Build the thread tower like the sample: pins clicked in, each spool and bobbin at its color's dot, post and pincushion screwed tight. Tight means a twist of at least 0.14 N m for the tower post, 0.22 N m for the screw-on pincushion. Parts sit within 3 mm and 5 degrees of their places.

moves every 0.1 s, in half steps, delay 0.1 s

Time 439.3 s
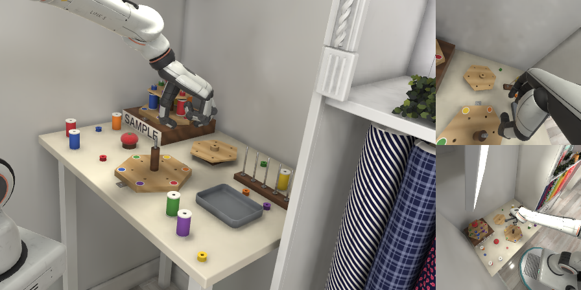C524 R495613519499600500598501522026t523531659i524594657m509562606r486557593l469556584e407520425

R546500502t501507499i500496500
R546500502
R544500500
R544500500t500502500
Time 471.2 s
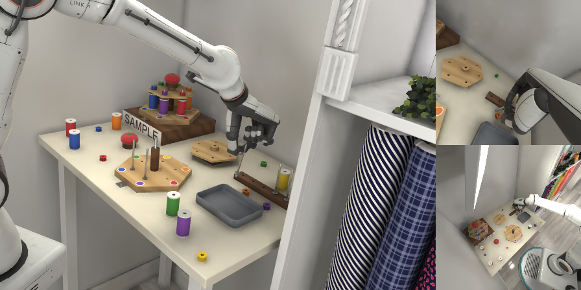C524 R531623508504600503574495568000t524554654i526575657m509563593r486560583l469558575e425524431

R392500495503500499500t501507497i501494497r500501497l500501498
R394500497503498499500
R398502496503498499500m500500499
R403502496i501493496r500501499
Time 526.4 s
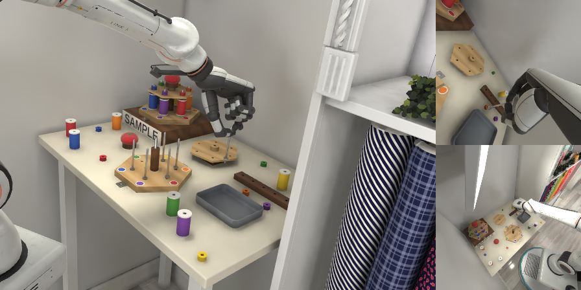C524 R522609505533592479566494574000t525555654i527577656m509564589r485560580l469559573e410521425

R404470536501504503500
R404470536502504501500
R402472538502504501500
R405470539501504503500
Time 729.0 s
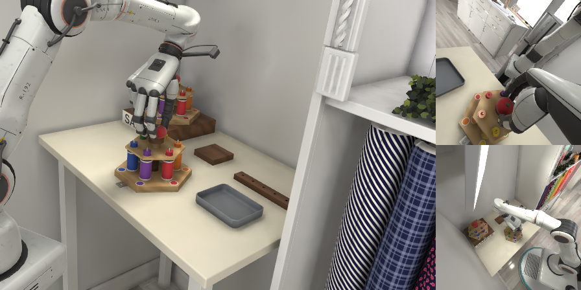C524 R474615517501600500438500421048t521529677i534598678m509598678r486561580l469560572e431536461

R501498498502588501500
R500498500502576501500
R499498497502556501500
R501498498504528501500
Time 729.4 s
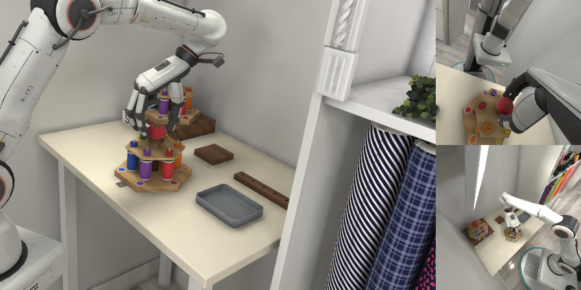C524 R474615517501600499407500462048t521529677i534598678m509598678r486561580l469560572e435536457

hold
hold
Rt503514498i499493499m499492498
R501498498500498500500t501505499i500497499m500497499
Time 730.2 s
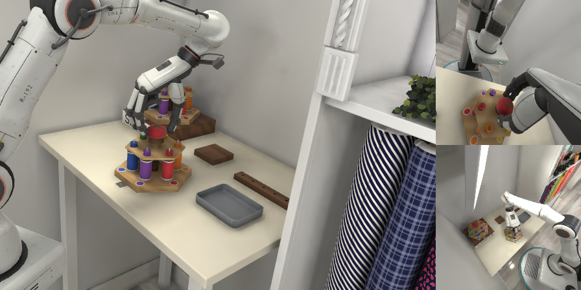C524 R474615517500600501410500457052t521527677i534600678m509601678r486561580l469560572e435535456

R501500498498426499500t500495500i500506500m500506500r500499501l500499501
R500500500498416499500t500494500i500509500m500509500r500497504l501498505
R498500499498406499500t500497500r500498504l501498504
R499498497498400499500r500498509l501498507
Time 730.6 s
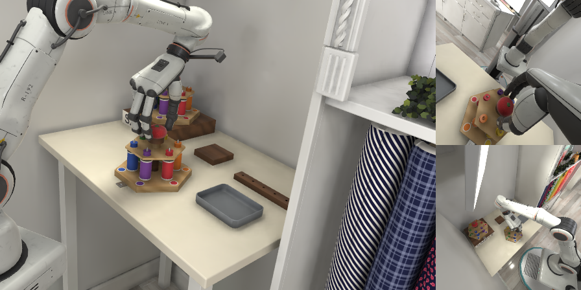C524 R474615517500600501451501413066t521522677i534609678m509609678r486559583l469557576e430536461

R499498497499396497500t500501500i499501500r500500506
R501498498499396497500m500499500r500500505l500500504
R501498498499396497500r500500503l501500502
R500498500499396497500r500500503l501500502
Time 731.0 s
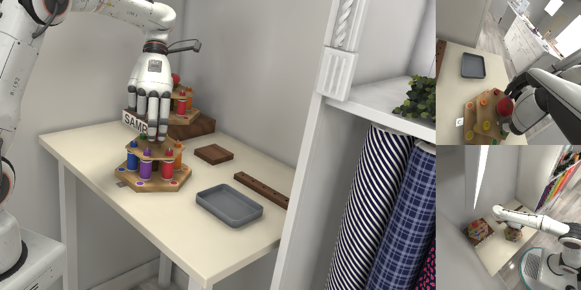C524 R474615517499600501517501402066t521523677i533609678m509610678r486558590l469556581e422531457

R498498499499394497500r500499502l501500502
R498498499501396498500r500499502l500500502
R496498499501398498500l500499502
R498498499501398498500
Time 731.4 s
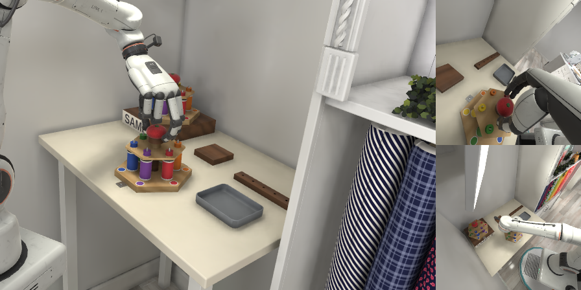C524 R475615517499600499588500452066t521523677i533609678m509609678r486557593l469556584e409522435

R496498501503398499500
R496498499504400499500
R496498499504412499500
R498498499504430499500
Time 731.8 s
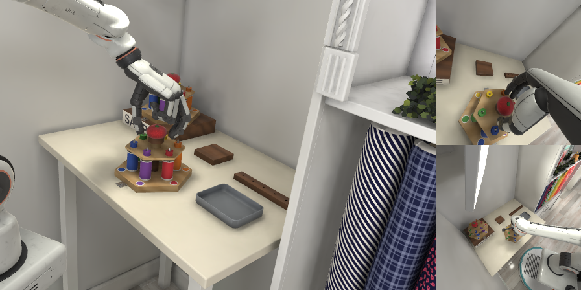C524 R474615517499600498597501523066t521523677i533609678m509609678r486557594l469555585e401520415

R498498499503440499500
R498498499503444499500
R501498498504452499500
R501498498504458499500
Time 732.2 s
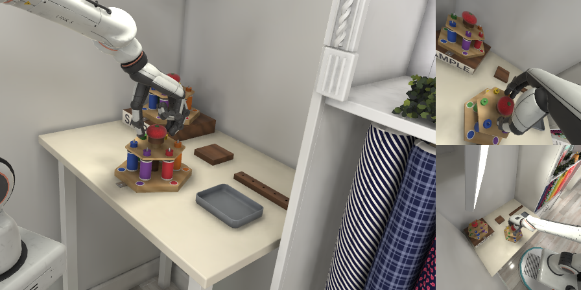C524 R474615517500600498581501558066t521523677i533609678m509609678r486557594l469555585e398521411

R500496500503462499500
R500498500502462501500
R503500499502460501500
R503500499502460501500
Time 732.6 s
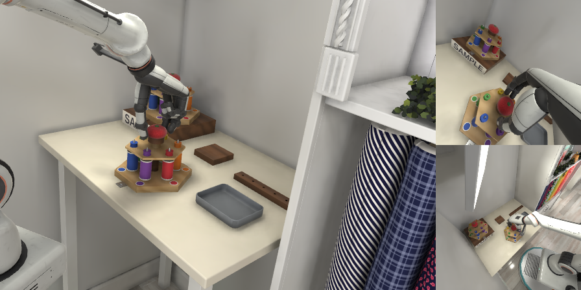C524 R474615517500600499560501580066t521523677i533609678m509609678r486557594l469555585e396521410

R500498500501462503500
R500498500501462503500
R500500500501460503500
R500500500502458501500
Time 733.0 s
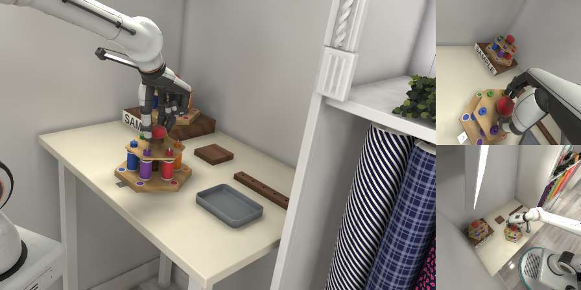C524 R474615517500600499533501594066t521523677i533609678m509609678r486557594l469555585e397520413

R500498500500454500500
R498498499499446502500
R498500499499440502500
R501500498499436502500
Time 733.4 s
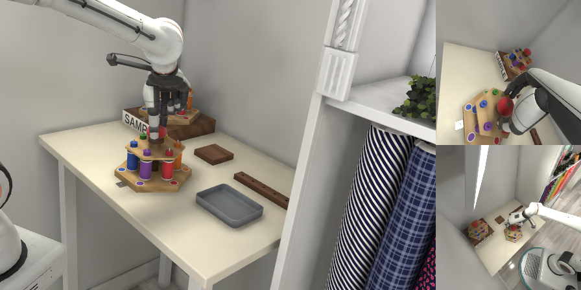C524 R474615517501600500495500600066t521523677i533609678m509609678r486557594l469555585e403520419

R501500498499424502500
R498500499499416504500
R498500499497408503500
R501500498497402503500
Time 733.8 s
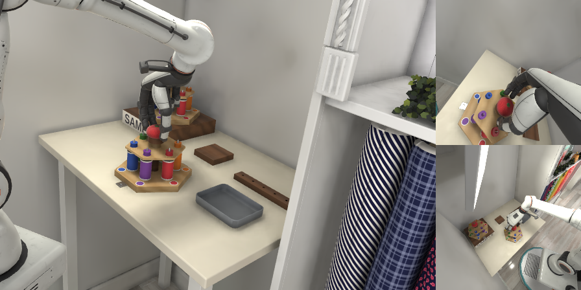C524 R474615517501600501440500580065t521523677i533609678m509609678r486557594l469555585e416522429

R501500498497412503500
R500500500495432503500
R499500497495462503500
hold
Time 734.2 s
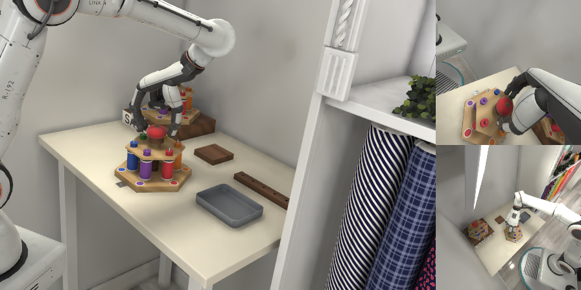C524 R474615517501600501405500532065t521523677i533609678m509609678r486557594l469555585e430528443

R499500497497498501500
hold
hold
hold
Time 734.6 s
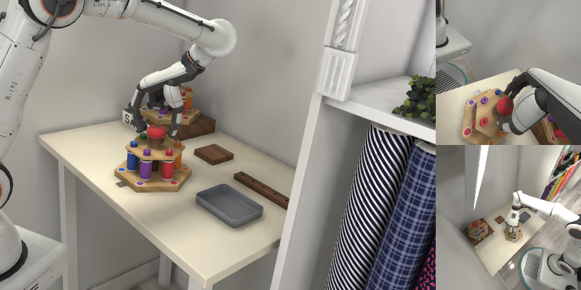C524 R474615517500600500405500531065t521523677i533609678m509609678r486557594l469555585e431529444

hold
Rt500505500i500495500m500494500
hold
Rt500505500i500495500m500494500
Rt500505500i500495500m500494500
Rt501500500i500495500m500494500
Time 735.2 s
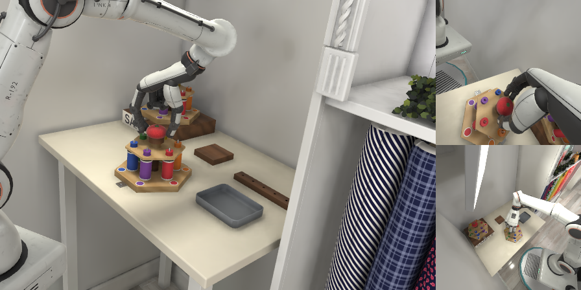C524 R474615517500600500405500531056t521527677i533604678m509603678r486557594l469555585e431529444

Rt500499500i500495500m500494500
Ri500494500m500499499
Rt500504500i500499500m500497499
Rt501511498i500497499m500495498r500500498l501500498
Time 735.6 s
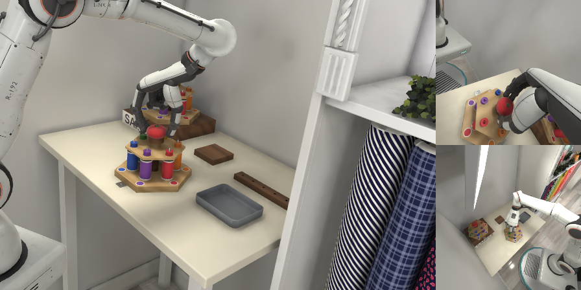C524 R473615517500600500405500531051t521526677i534599679m509599678r486557594l469555585e431529444

Rt501517497i499494498m500492497r500500496l501501496
R501498498500506500500t502518497i499492498m500490497r500500496
R499498497500518500500r500500496l501501496
R499498497501540498500r500500496l501501496
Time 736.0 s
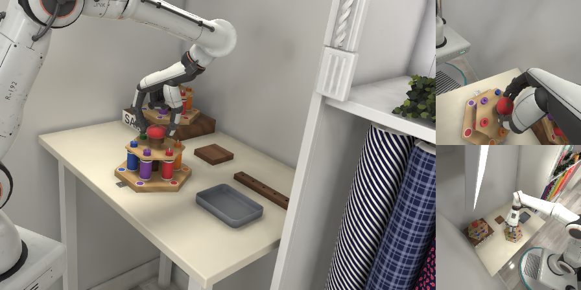C524 R474615517500600499407500537049t521529677i534598678m509598678r486557589l470556580e430528443

R499498497501572498500r500500496
R499498497503592499500r500501496l500501497
R501500498503598499500r499501496l500501497
R499500497503596499500
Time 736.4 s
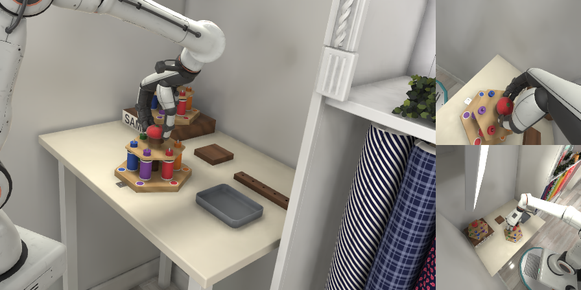C524 R474615518500600498445501584049t521529677i534598678m509598678r486558584l470558576e418522431

R499500496503586497500r499501497l500501497
R499500496503574497500
R499500496503568497500
R499500496503560497500r500502498l500501499
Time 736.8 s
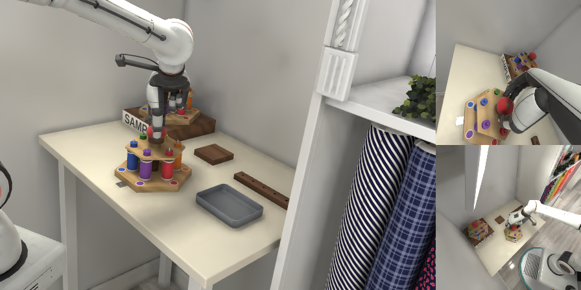C524 R474615518499600499495501600048t521529677i534599678m509599678r486559581l469559573e407520422

R499500496501550498500
R499500497501546498500
R499500497501544498500
R497500497501544498500
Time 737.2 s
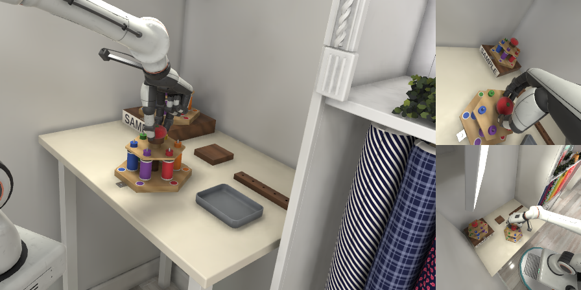C524 R474615518499600500533501594048t521529677i534599678m509599678r486560579l469560572e399520415

R497500497501542498500
R497500497501540498500
R499500497500540500500
R498500499498540499500
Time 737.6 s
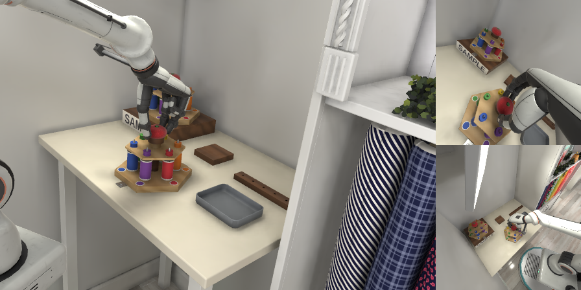C524 R474615517499600500564501577048t521529677i534599678m509599678r486560579l469560572e396521410

R496500499498540499500
R497502497499544497500
R497502497500548500500
R499500497500550500500
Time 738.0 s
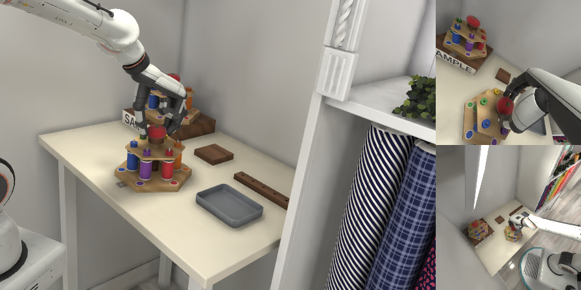C524 R474615517499600500583500555048t521530677i534599678m509599678r486560579l469560572e397521410

R499500497498550499500
R499500497498564499500
R499500497498586499500
R501500498497598501500
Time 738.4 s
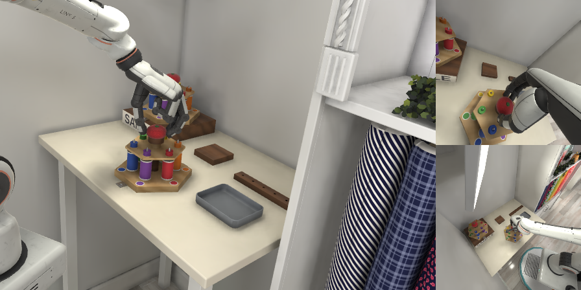C524 R475615517500600501600500503048t522530677i534599678m509599678r486560579l469560572e402520418

R501500498497600501500
R501498498496602501500
R501498498496606501500
R501498498497608501500
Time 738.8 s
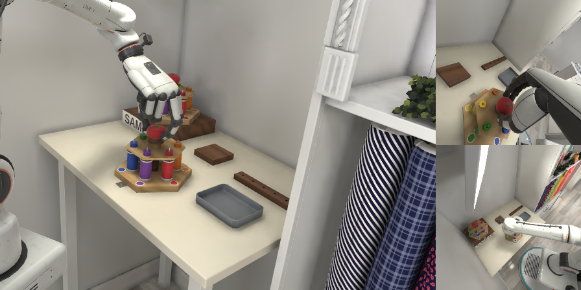C524 R474615517500600501580501440048t522529677i534599678m509598678r486560579l469560572e408522434

R501498498497608501500
R501498498497608501500
R499498497499608502500
R499498497499610502500
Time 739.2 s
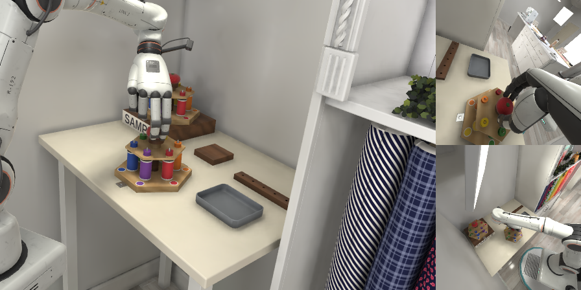C524 R474616517501600501511501401048t521529677i534598678m509598678r486560579l469560572e419529454

R501498498499608502500
R501498498499604502500
R501498498501598503500
R501498498502590501500
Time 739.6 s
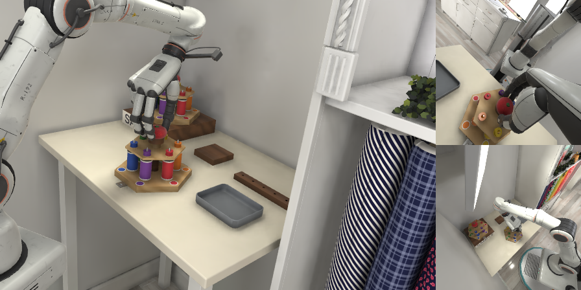C524 R474616517501600500437500423048t521529677i534598678m509598678r486560579l469560572e431536461

R499498497502580501500
R501498498502566501500
R501496498504540501500
hold
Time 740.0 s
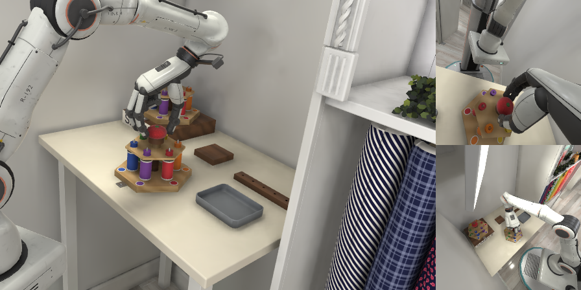C524 R474616517501600499405500468048t521529677i534598678m509598678r486560579l469560572e435535455

R501498498502502501500
hold
Rt502513498i499494499m500493498r500501500
Rt500504499i500498499m500498499
R501498496500498500500t500499500i500501500m500501500r500499500
R499498496500494500500t500499500i500501500m500501500r500499500
R499498497500488500500t500498500i500501500m500501500
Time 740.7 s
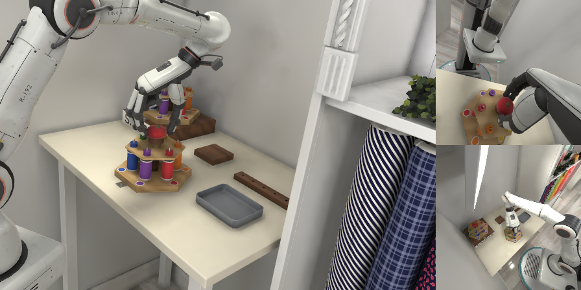C524 R474616517500600500405500468051t521528677i534600678m509600679r486560580l469560572e435535455

R501498498500468500500t500498500i500502500m500502500
R501498498500446500500t500495500i500506500m500507500r500500502l500499502
R499498497498426499500t500495500i500508500m500511499r500499502l500500504
R499498497498414499500t501498500m500507499r500498508l500498505
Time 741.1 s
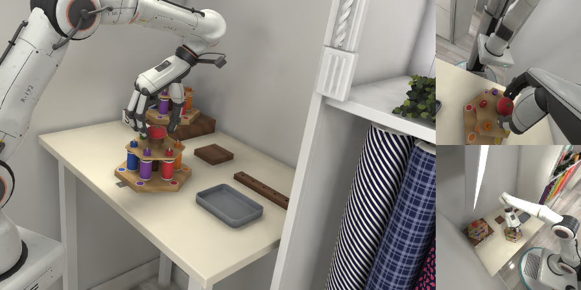C524 R474615517500600501419501441060t521524677i534605678m509606679r486559581l468559574e433536459

R499498497498406499500i500503500r500499506l502497508
R499500497498400499500m500499500r500499504
R501500498496398499500r500500503l501498504
R501498498497396497500r500500503l500500502
